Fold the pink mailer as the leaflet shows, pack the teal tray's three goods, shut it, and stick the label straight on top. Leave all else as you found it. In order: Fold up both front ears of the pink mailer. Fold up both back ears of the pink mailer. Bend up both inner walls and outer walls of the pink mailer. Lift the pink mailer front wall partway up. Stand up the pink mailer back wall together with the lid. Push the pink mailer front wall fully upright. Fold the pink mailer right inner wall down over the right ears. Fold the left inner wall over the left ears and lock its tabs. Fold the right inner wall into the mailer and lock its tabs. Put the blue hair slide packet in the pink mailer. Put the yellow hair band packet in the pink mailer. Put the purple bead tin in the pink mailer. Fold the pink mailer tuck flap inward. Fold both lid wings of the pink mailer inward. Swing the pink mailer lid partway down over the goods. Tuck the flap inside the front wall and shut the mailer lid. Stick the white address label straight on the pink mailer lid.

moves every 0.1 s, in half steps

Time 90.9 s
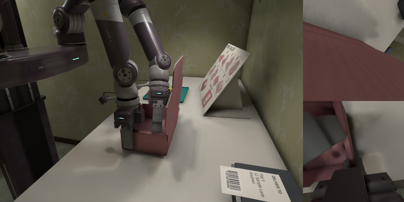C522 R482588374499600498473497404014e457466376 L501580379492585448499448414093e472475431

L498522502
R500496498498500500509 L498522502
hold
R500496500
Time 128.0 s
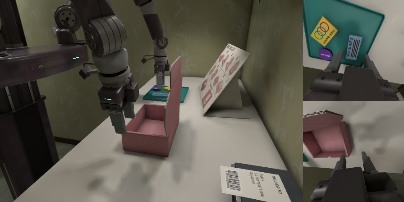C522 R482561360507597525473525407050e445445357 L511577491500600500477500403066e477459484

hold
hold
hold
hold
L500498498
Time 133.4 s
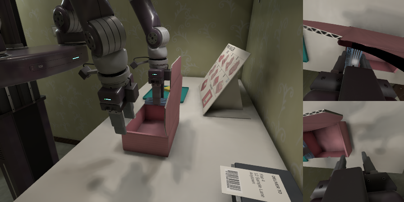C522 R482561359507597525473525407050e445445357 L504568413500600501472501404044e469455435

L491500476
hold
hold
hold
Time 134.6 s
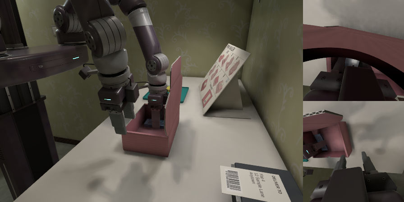C522 R482561359507597525473526407050e445445357 L503590410499600501472500404044e473473430

L498504502500500498510
L498504502500500500508
L498502500
hold
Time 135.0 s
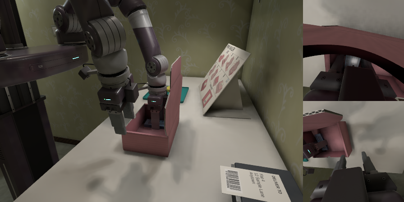C522 R482561359507597525473526407050e445446357 L503591410500600501472501404052e474473430

L498494500
L498478502
L498458502
L500428506
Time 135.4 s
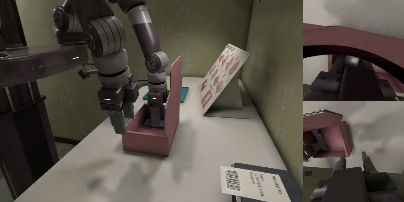C522 R482561359507597525473526407050e445445357 L503586410500600500472500404052e473470430

L501408516500502500503
L508422550500508500500
L517450585502514500503
L520472605502518502500
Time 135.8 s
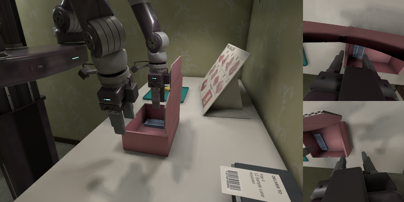C522 R482561359507597525473526407050e445445357 L506571419501600500467500405058e471456438

L522482611500518502500
L522488611500518500500
L522492611502518500505
L522498611502518500500
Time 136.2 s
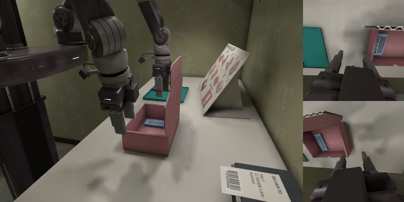C522 R482561360507597525473526407050e445445357 L511568442500600500455500411063e474453453

L522502611502516500503
L524506613502516500500
L524506611502518500503
L524508611502518500500
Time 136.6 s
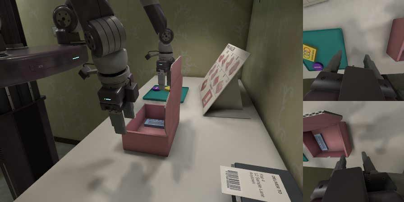C522 R482561360507597525473526407050e445445357 L516569462500600500446500416069e477454467

L524508611502518500503
L524506611502518500500
L522506611502516498503
L522506611502516498500
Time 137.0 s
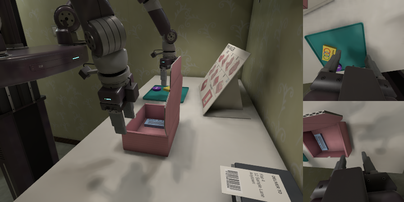C522 R482561360507597525473526407050e445445357 L522571488500600500434500425075e479459481

L522506611502518500500
L522506609502518500500
L522508603502516500500
L513512567502510498500
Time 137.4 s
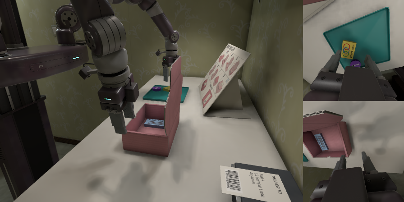C522 R482561360507597525473525407050e445445357 L527572508500600500426500433075e480467494

L503514526502504498503
L498508504
hold
hold
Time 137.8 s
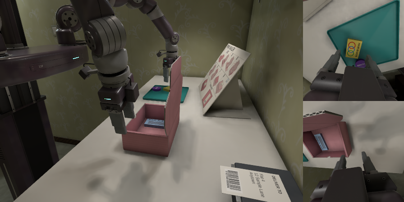C522 R482561360507597525473525407050e445445357 L528575513500600500424500435078e480469496

hold
hold
hold
hold
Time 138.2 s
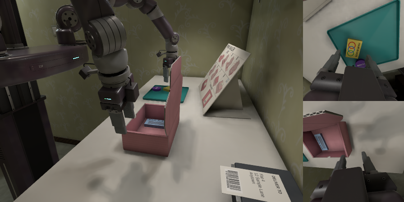C522 R482561360507597525473525407050e445445357 L528575513500600500424500435078e480469496

L494522504500500500497
L492546508500498500500
L494558508
L496554504
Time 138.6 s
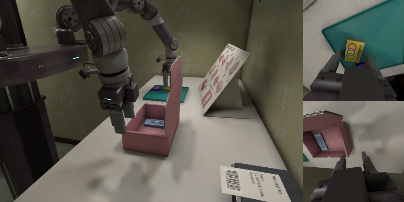C522 R482561360507597525473525407050e445445357 L527584515500600500425500434075e482476497

L496542500
L498526500
hold
L498500498
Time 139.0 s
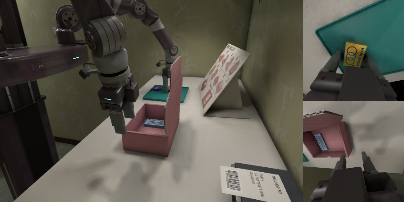C522 R482561360507597525473525407050e445445357 L527590515500600500425500434075e483481498

hold
L498498498500500500497
hold
L498498500500500500497
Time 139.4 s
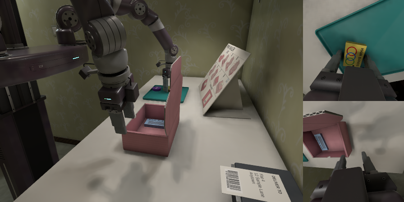C522 R482561360507597525473525407050e445445357 L527590515500600500425500434069e483481498

hold
L496496500500500500497
hold
L498496498500500500497
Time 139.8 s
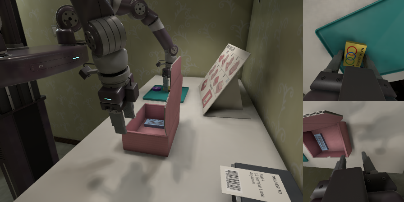C522 R482561360507597525473525407050e445445357 L527590515500600500425500434063e482481498

L498498498
L498498498500500498497
hold
L498496500500500500497
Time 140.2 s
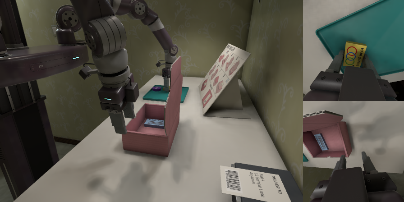C522 R482561360507597525473525407050e445445357 L527590515500600500425501434060e482481498

hold
L498498498500500500497
L498498498
L498498498500500500497
hold
L496496500500500500497
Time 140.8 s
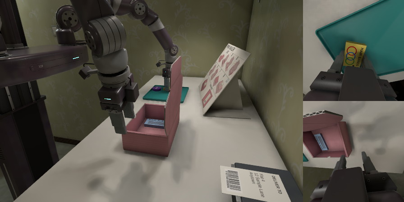C522 R482561360507597525473525407050e445445357 L527590515500600500425500434054e483481498

L496484500
L498468500
L498444498502500500497
L498428498
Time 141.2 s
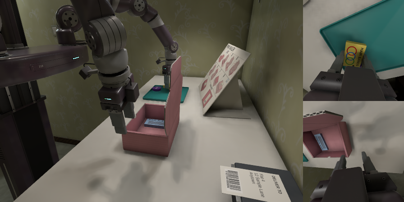C522 R482561360507597525473525407050e445445357 L527584515500600501425500434054e482476497

L498448498500500500500
L496480498
L498496500
hold
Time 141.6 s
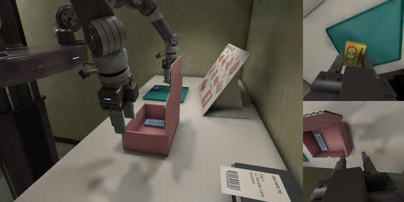C522 R482561360507597525473525407050e445445357 L527577515500600501425500434054e480471497

L496494494
L491472464500494500500
L485450431500490500500
L480458405500488500500
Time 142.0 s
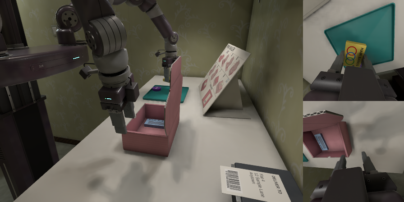C522 R482561360507597524473525407050e445445357 L526574510500600501426500432054e480465492

L476480393500488500500
L476492391500486500500
L476492391498486500500
L476492391498488500500
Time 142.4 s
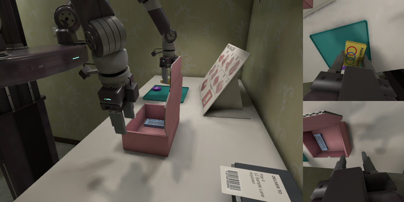C522 R482561360507597525473525407050e445446357 L521570486500600501434501425054e478457479

L474494391498488500500
L474494389498486500500
L474494389498486502500
L478492391498488500500
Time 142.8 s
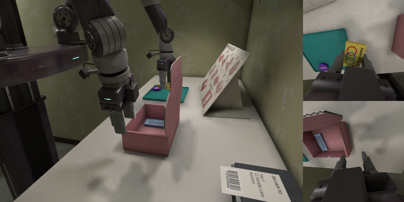C522 R482561360507597525473525407050e445445357 L517569466500600501440501420054e476454465

L476494391498488500500
L476494391498486500500
L476496389498486500500
L478496391498488500500
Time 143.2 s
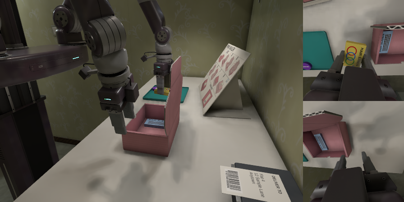C522 R482561360507597525473525407050e445445357 L512568440500600501449501414054e473453451

L478498389498488500500
L480500391498486500500
L480500391498486500500
L480500389498488500500
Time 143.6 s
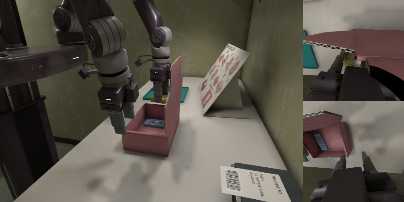C522 R482561360507597525473525407050e445445357 L507568418500600501458501409054e470455438

L480500389498488500500
L478500391498486500500
L480500391498486500500
L480500391498488500500
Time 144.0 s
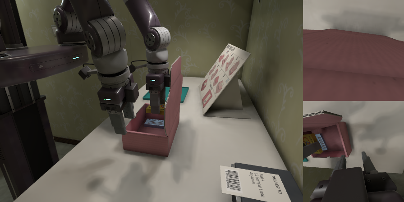C522 R482561359507597525473525407050e445445357 L503568395500600502466502406054e466461425

L480500397498488500500
L487500435
hold
L498498500
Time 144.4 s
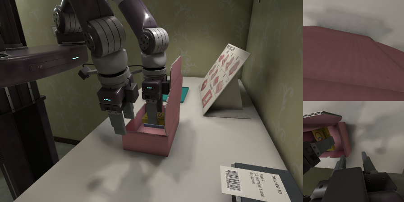C522 R482561359507597525473526407050e445445357 L501568380500600502471502404054e464466418

hold
L498498502498500500500
hold
L498518502
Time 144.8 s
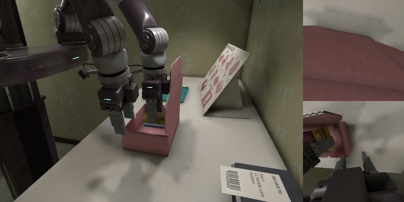C522 R482561359507597525473526407050e445445357 L501568380500600500471500404054e464466418

L498554506
L498582508
L498592506
L498576504
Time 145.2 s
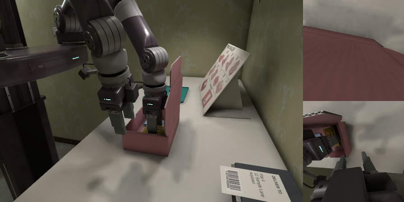C522 R482561359507597525473526407050e445445357 L500581381500600501471501404054e466477416

L496550502
L498522502
L498508502
L498502504500500500510
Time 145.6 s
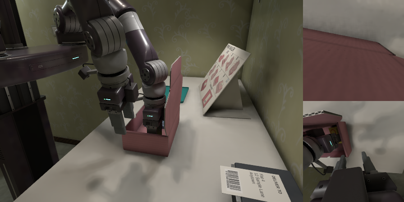C522 R482561359507597525473526407050e445445357 L500590381500600501471500404054e466483415

L500502504500500500508
hold
hold
L498486502
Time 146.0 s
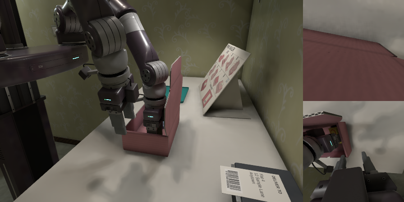C522 R482561359507597525473526407050e445445357 L501591381500600501471501404064e467483415

L498468502
L498442504
L500416510
L505414534
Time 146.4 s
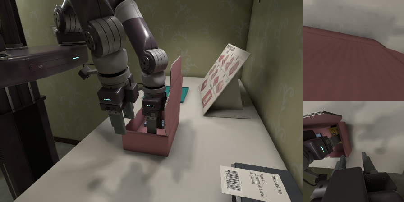C522 R482561359507597525473526407050e445445357 L500580382500600500471500404062e465473417

L509440570
L514468599500500500503
L518482609
L518488611
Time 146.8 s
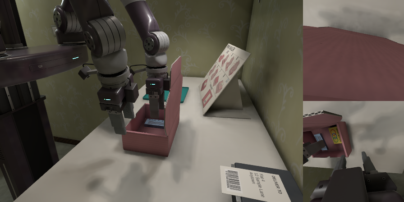C522 R482561359507597525473526407050e445445357 L503571396500600500471500404065e467461427

L518490611
L518490613502502500503
L518490613
L516490613
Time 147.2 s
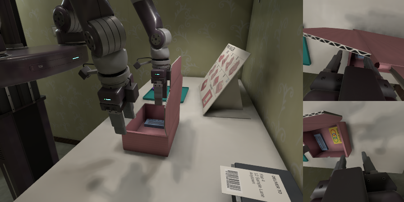C522 R482561359507597525473526407050e445445357 L507569419501600500471500404068e471455441

L516492611
L510496610502500500503
L502502612
L496504612
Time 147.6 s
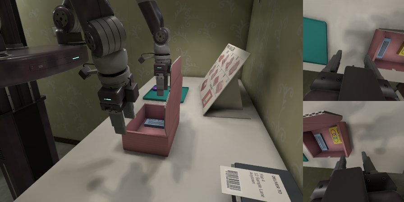C522 R482561360507597525473526407050e445445357 L510568442500600500470500404071e473452455

L492508612
L490510612502500500503
L490510612
L490508612
